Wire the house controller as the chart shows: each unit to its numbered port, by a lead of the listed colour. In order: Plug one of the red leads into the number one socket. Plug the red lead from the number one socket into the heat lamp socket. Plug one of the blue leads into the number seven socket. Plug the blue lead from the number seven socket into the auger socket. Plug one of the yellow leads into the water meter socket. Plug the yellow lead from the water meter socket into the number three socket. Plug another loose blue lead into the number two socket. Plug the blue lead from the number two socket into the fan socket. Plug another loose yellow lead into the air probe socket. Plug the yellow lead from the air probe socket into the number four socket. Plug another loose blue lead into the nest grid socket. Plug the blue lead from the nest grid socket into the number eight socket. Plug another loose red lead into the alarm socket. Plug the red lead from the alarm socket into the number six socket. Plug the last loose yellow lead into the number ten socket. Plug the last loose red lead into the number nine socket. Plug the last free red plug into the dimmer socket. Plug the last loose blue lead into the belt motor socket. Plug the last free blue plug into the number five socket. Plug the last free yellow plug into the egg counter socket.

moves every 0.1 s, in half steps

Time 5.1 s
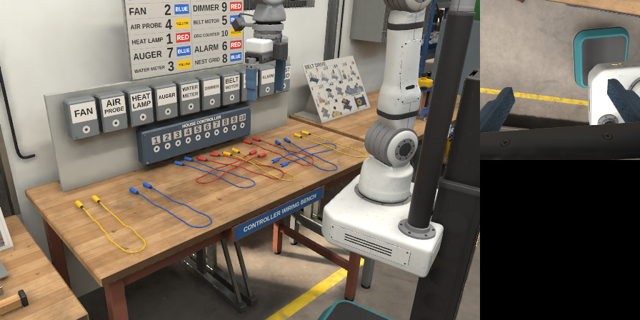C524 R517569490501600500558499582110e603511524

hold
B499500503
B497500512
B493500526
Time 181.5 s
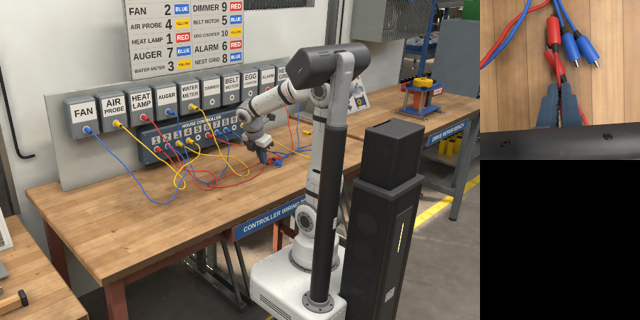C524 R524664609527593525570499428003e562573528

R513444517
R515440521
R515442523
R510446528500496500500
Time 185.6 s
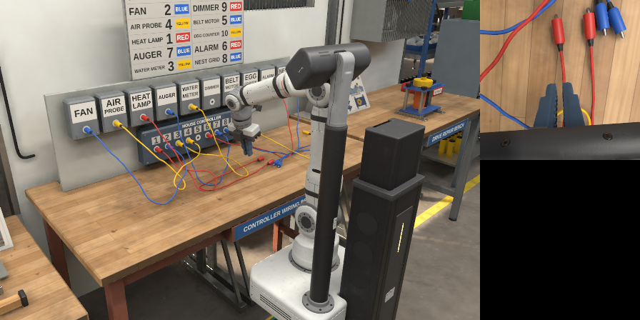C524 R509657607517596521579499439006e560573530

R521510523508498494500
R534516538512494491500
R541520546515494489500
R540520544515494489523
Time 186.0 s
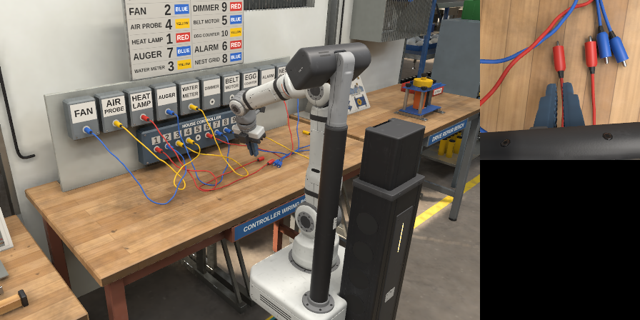C524 R516660615523593530581499441006e560573531

R532516538513496489500
R523510525510496493500
R511504511
hold
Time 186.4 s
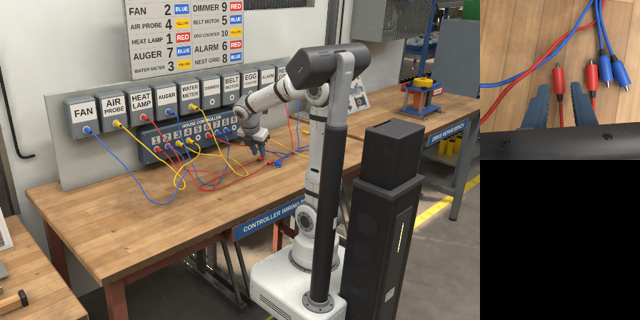C524 R520662619525590535582499443029e559573532

hold
hold
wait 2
R502506504
R504514508
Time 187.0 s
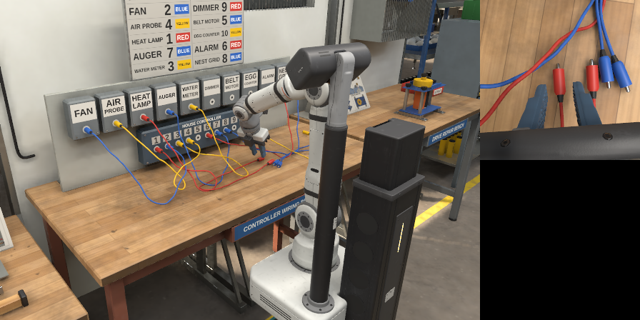C524 R520663619525590535582499443029e559573532

R507524512500500498500
R507526512
R505524510
R504518506
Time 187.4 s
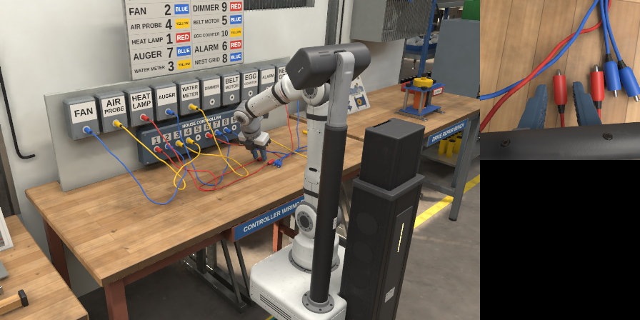C524 R521667621526590535582498443029e557573535

R504510504
R502504502
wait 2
R500500500500500500470
hold
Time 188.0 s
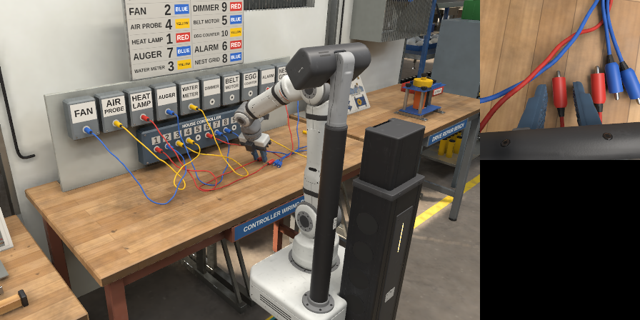C524 R522668622526590535582499443029e557574535

hold
hold
hold
hold
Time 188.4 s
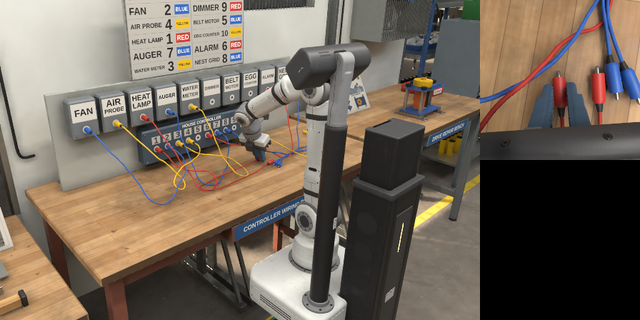C524 R522668622526590535582499443014e557574535

R496488494
R489466483
R480442469
R474424459
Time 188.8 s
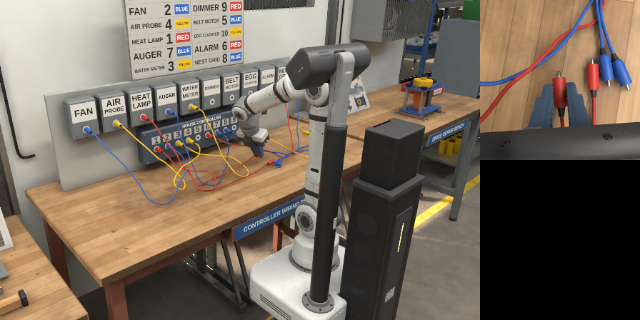C524 R519661618526590536582499443014e559573532

R474426463500492502500
R480440471500478502500
R487456479500466500500
R489462483500462500500
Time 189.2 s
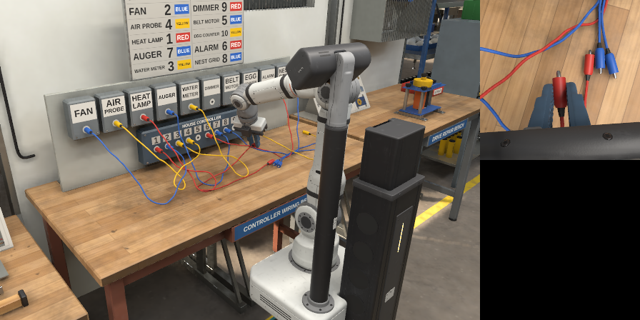C524 R515649612519590539591499458014e566573525

R491466488500462500500
R492466492500462500500
R492470502500462500500
R491476513500462500500
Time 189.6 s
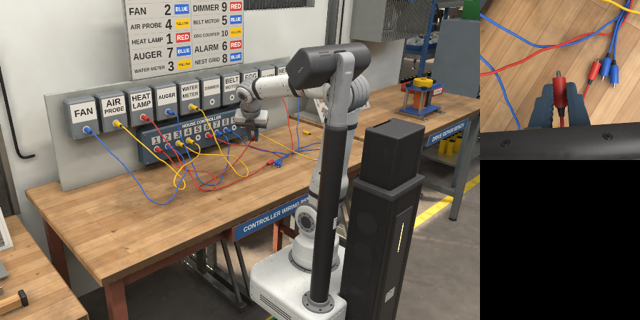C524 R513643611508590543599499483014e571574519

R491484525500462500500
R492490531500462500500
R494496536500462500500
R494500542500460500500
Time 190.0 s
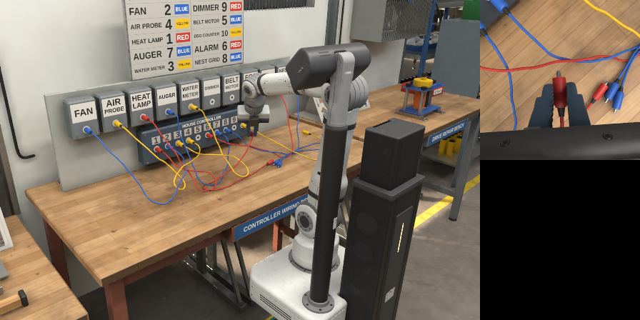C524 R512641618496590543600500510014e570574519

R493502550502460500500
R493504556502462500500
R493508558500462500500
R493508560500462500500
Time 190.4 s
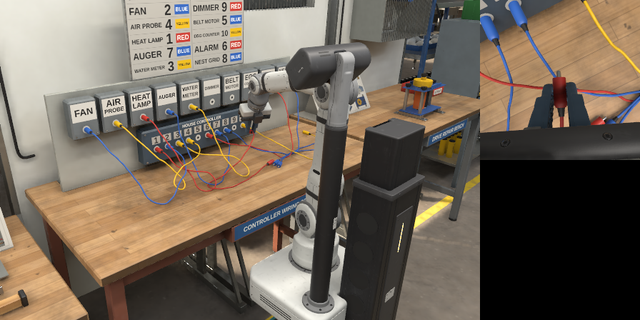C524 R510642629484590540593500536014e564573524

R493508558502460500500
R491508553502460500500
R491510549500464500500
R489512547500468500500
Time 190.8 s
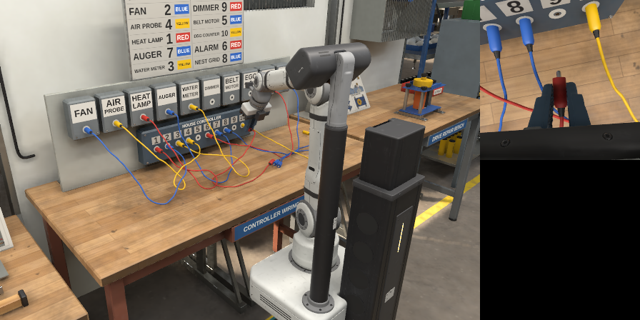C524 R508644640474590535581501559014e560573534

R483516551500476500500
R475522559500486500500
R469526558
R470526544
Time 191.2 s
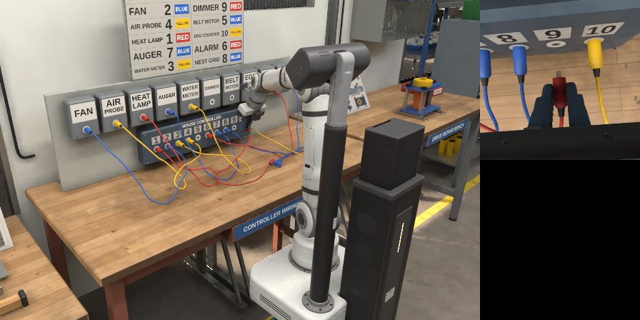C524 R503649651471590532575501566014e555575547

R479516525
R491508511
hold
hold
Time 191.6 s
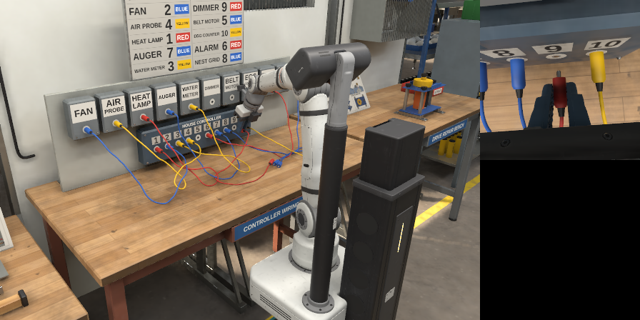C524 R501650653471590532575501566014e553576550

hold
R500500500502500500500
R498498502506500506500
R494496504511500509500
R494496506515500513500
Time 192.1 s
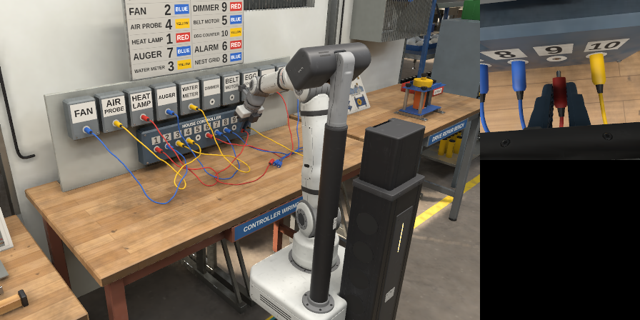C524 R500650653467587537575500566014e554576549

R492496506515500511500
R494496508508500508500
R492498508
R493500510
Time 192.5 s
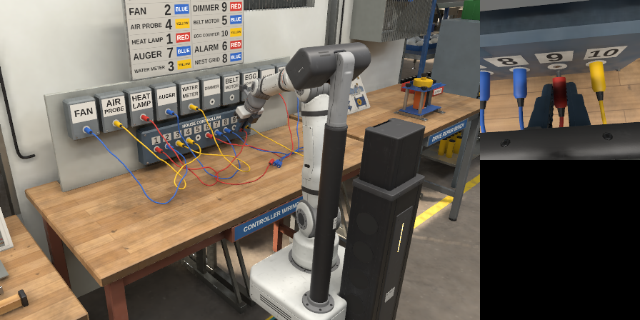C524 R499650655463584541575500566014e554575548

R490500509
R490500509
R492498508
R493498510
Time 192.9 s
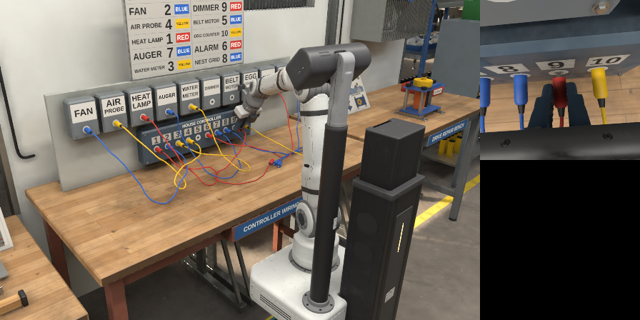C524 R498650656464584540575501566014e553576550

R491498513
R491498513
R489498513
hold
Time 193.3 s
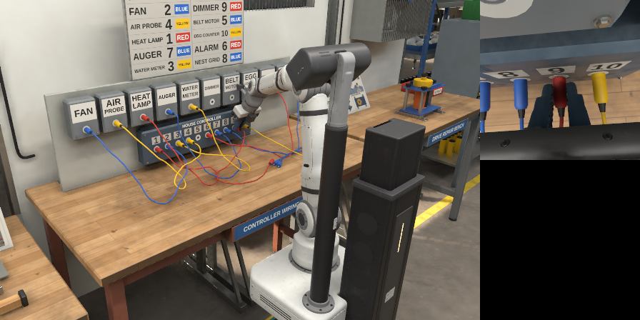C524 R497650657464584540575501566014e553576551

hold
hold
R498498502
R502498498
hold
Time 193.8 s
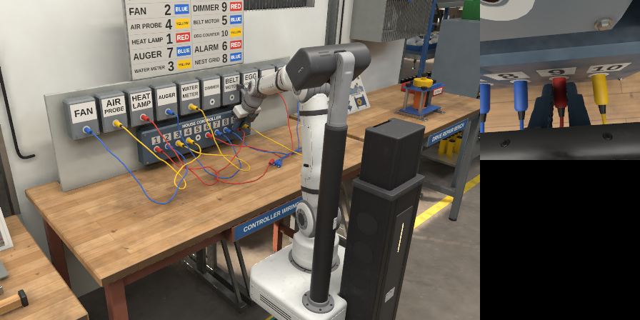C524 R497650657464584541575500566014e553576551

hold
R502498498500500500515
hold
hold
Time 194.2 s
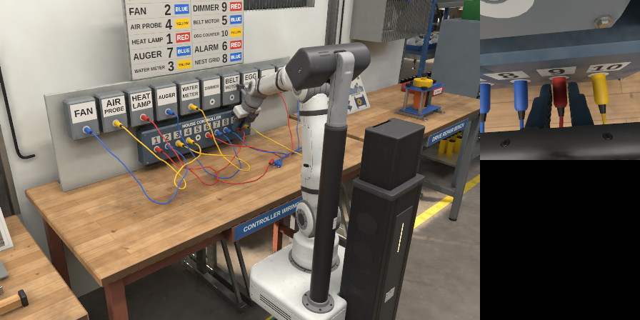C524 R497650657464584541575500566023e553576550

R502500500
R504498498
R513482483
R524466467500500500495
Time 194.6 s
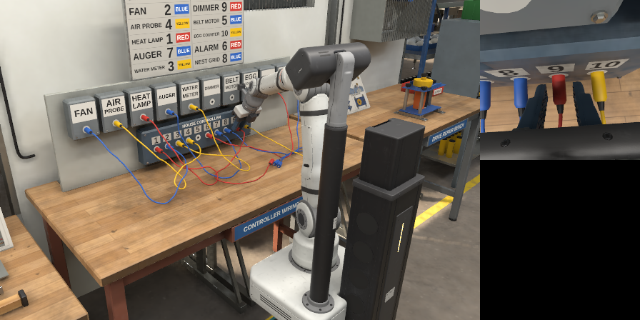C524 R498649656464584541575500566029e554576549

R535466448500504498500
R537478438500510498500
R529490444500522500500
R522496457500532500500
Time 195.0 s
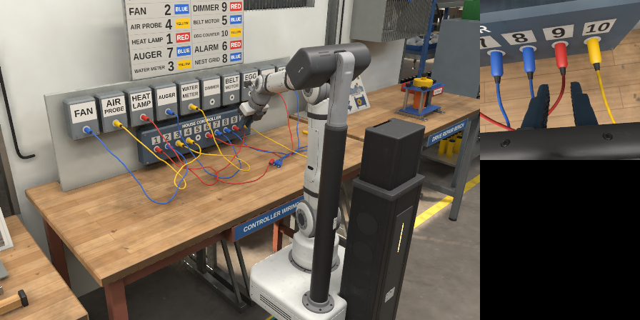C524 R505644645467584544580500560024e559574536

R518504465496538498500
R520506461494540496500
R523510453492540494500
R523512447490540497500
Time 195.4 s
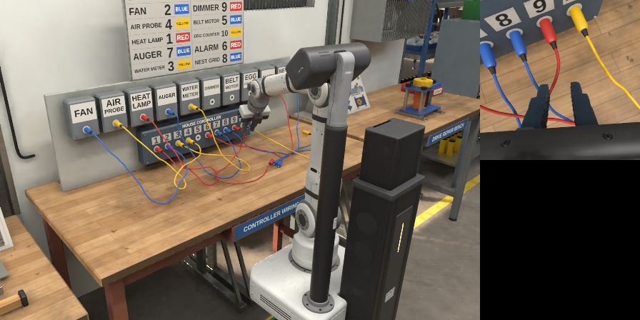C524 R509645637482586548593499537024e562573529

R525514445490540497500
R527514444490540499500
R527514444490540499500
R527516442490540499500
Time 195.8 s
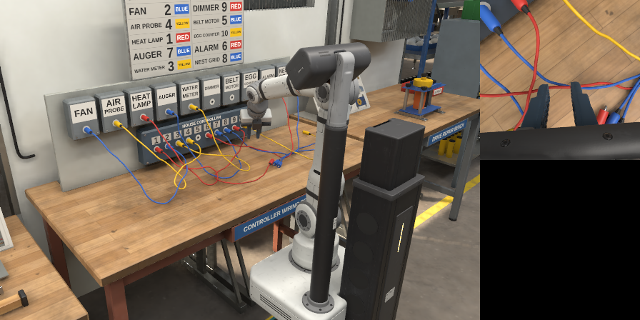C524 R514648626496589546600499510024e565573523

R525516443490540501500
R527516442490540501500
R527514442488540503500
R525514445488540503500
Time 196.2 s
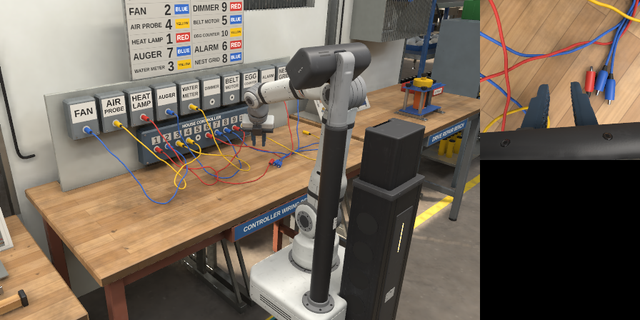C524 R520651614508592539598499482024e569574519

R523512447490536503500
R521512453490532503500
R518510461490526503500
R512508471490522503500
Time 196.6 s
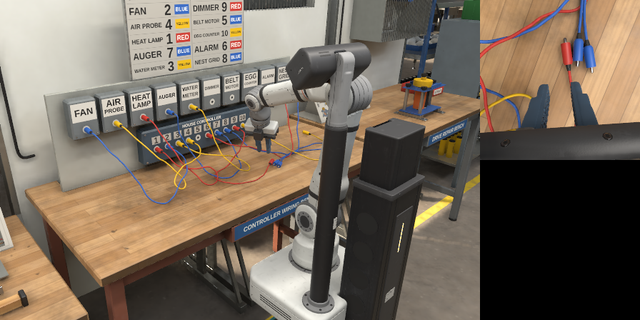C524 R524653605514594530592499460024e572574516

R507504484494512502500
hold
hold
hold
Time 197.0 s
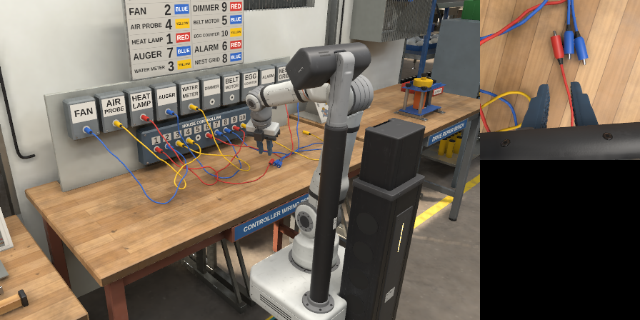C524 R525654603515595527589499455024e572575516

R500510502504500498500
R500518504508500496500
R502526506516500491500
R502526508523500489500
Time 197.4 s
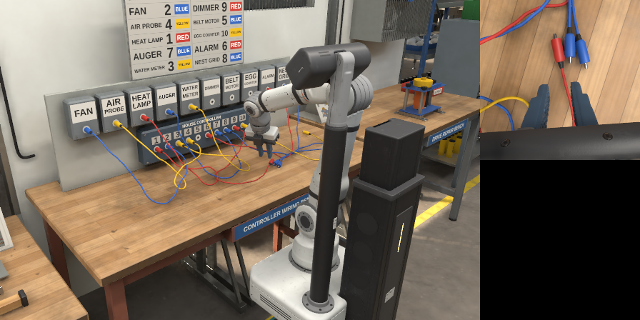C524 R525657604519592534589498455024e572575517

R502524506529500486500
R500520506529500486500
R502524508520500491500
R505528512
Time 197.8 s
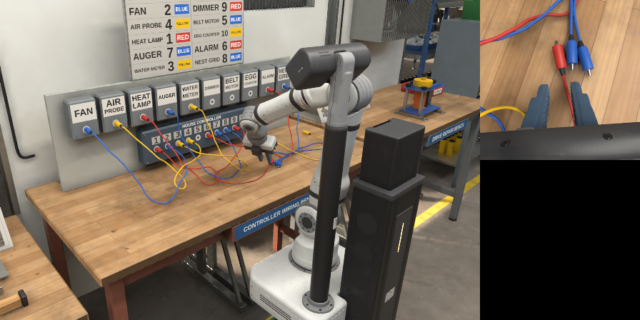C524 R526662605526583549589499455024e573574519

R504520508502500498500
hold
R500500500
hold
hold
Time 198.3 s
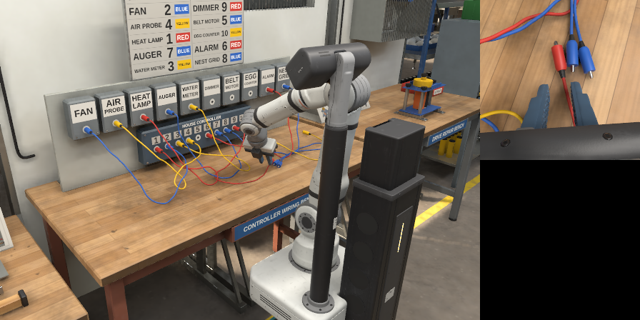C524 R526664606526583549589499455024e571574520

R500502502
R502504504
R502508506
R504510506
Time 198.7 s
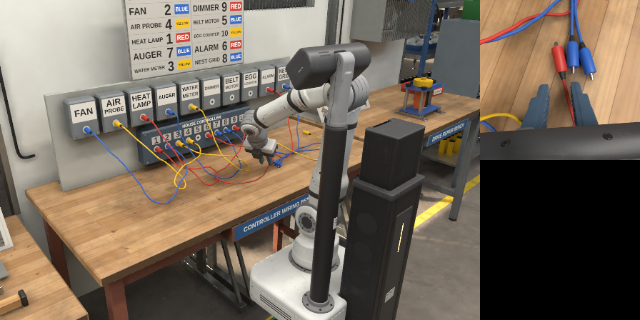C524 R526665607526583549589499455024e571574520

R502510506
R504510506
R502510506
R502510506
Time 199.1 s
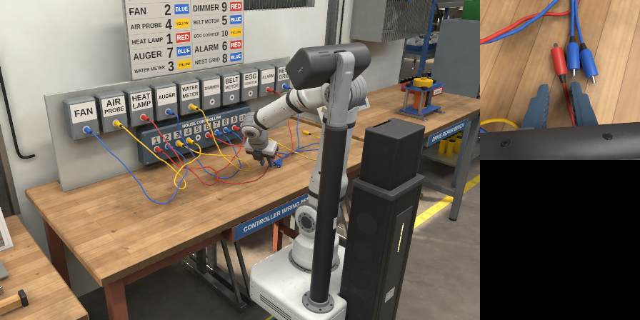C524 R527667608526583549589499455024e569574521

R502510506
R504506508
R507502510
R507498512
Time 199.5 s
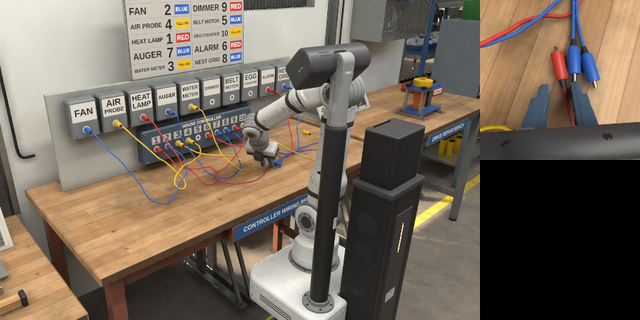C524 R528668610526583549589499455024e568574522

R507500512
R505500512
R505500512
R505500512
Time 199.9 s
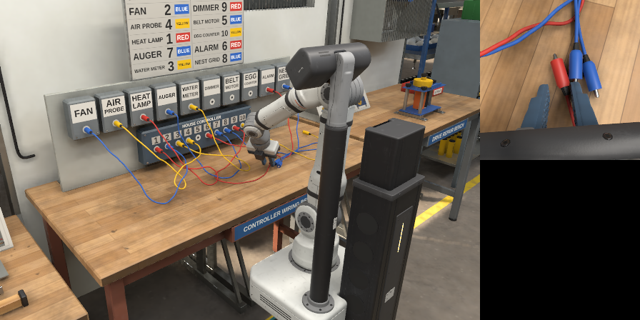C524 R529668612526583549589499455024e567574522

R507500512
R507500510
R507502512
R505502512
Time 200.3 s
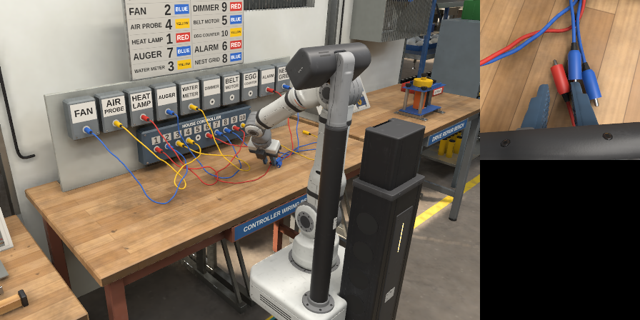C524 R530668614526583549589499455024e567574523

R505500512
R505500512
R507500510
hold
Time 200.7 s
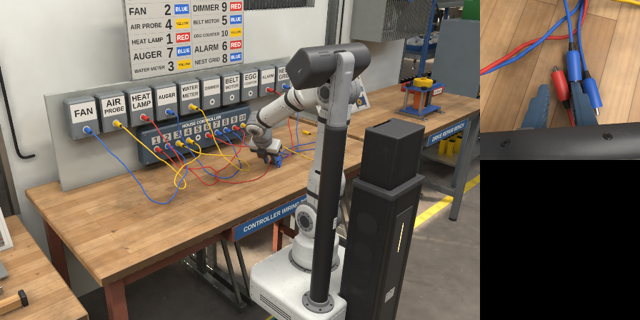C524 R531669616526583549589499455024e566573524

R502500502
hold
hold
hold
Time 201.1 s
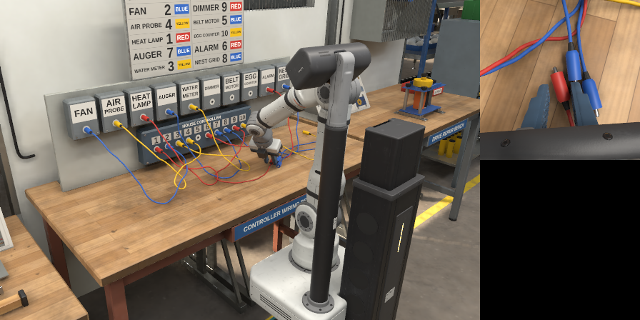C524 R531669616526583549589499455024e566573524

R500494500490490505500
R498490500480482509500
R500486500481480511500
R498488500484482507500
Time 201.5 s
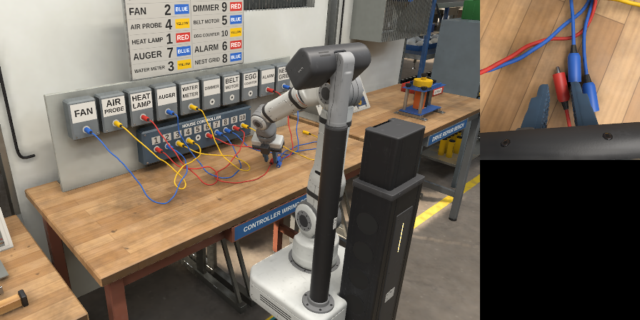C524 R531667616516589542594499465024e567574521

R500488498486482505500
R498490494484482505500
R494490472480486507500
R491490448476490507500
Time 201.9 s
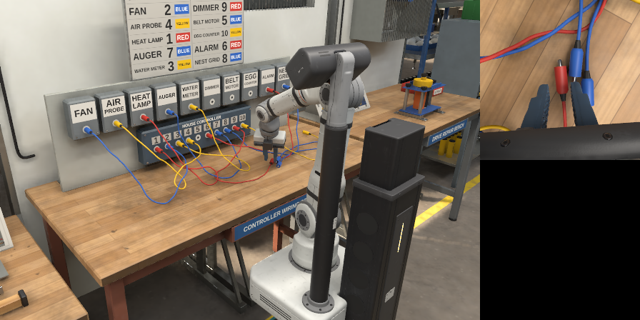C524 R530665613508594532597500475024e567574519

R490492436478494505500
R491498442484498503500
R494504466502500498500
R498508492520500495500
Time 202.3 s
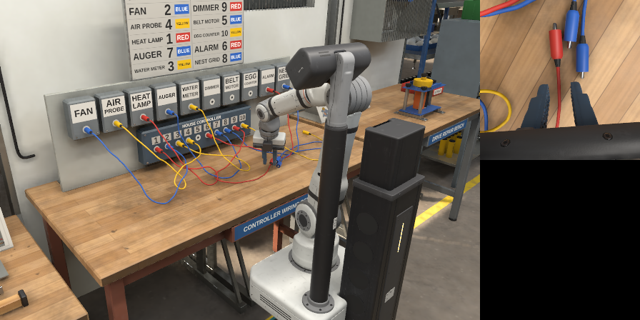C524 R529664603507596528597499477024e571575514

R500508504530500492500
R502508506532500492500
R502508506534500492500
R500508506532500494500
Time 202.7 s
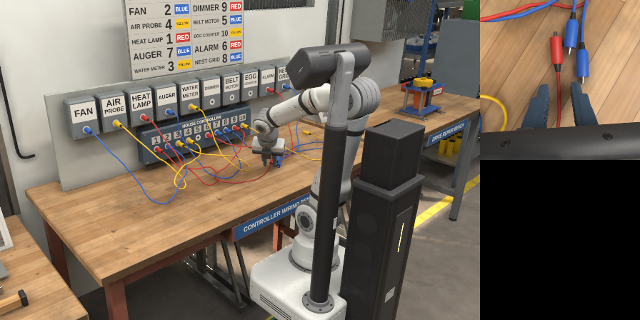C524 R529666605513587549597499477024e575576512

R500510508520500497500
R501512510508500500500
R503510516
R505504520
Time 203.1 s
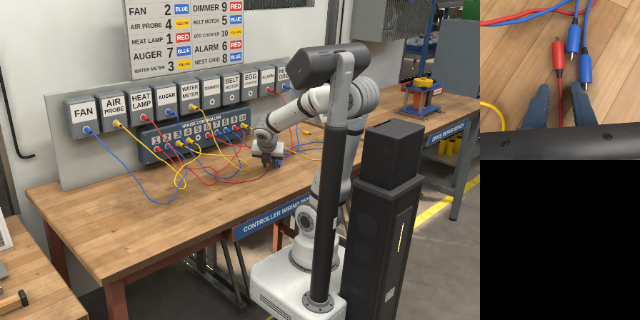C524 R530668607513583554597500477024e575575513

R507500524
R505502524
R505500524
R505500522
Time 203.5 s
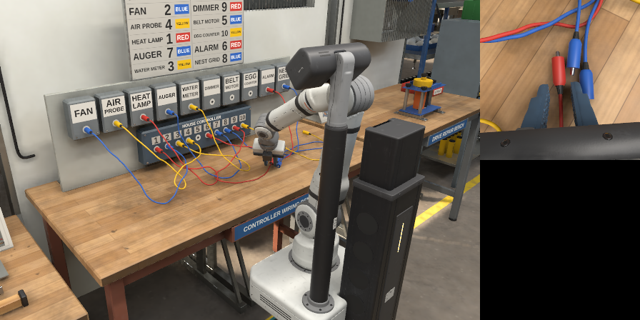C524 R531668612513583554597500477024e572575515

R505500522
R505500522
R507500524
R505500522
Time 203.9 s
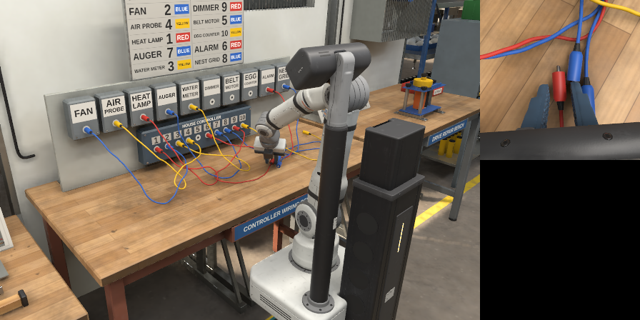C524 R532668616513583554597500477024e570574517

R503500516
hold
hold
hold
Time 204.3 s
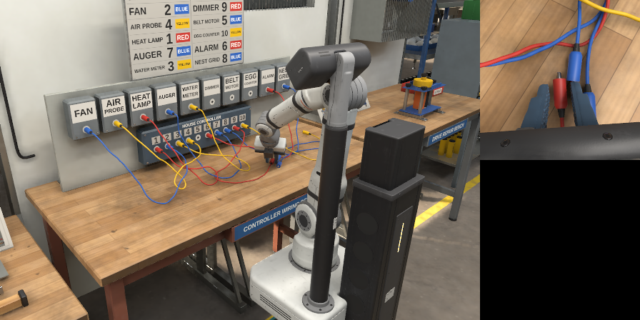C524 R532668618513583554597500477024e569574518

R500500500500500500475
hold
hold
hold
